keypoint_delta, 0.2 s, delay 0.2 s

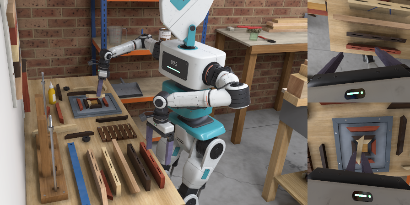R -298 860 1956, -17 98 -3, -16 1 99, 18. L 66 819 1246, 0 100 0, -57 0 82, 128. Base. Camera 957, 2 42 91, 100 -6 0

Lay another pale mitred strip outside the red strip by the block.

R464508588500500515499500478 L500500500500500500500500500 B500500500
